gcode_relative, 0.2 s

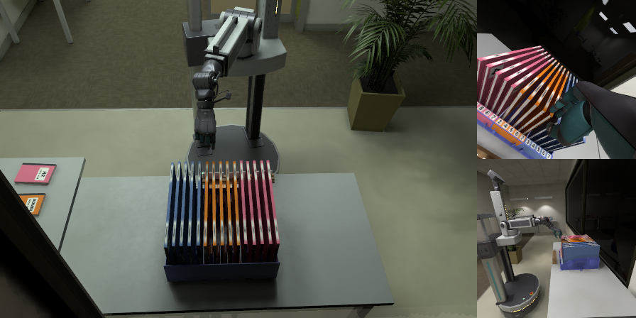R 600 -245 312, 9 -2 -100, 98 -17 9, 17, tips 15 31 122, 24 64 123, 6 63 123, -9 31 78, -18 32 71. Base. Camera 1556 -405 1359, -63 18 -76, 24 97 3

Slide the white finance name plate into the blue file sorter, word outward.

G91 G1 X0.0 Y0.6 Z0.1 A0.0 B0.0 C0.0 S17.3
M100 (base) -13.5 41.2 0.0
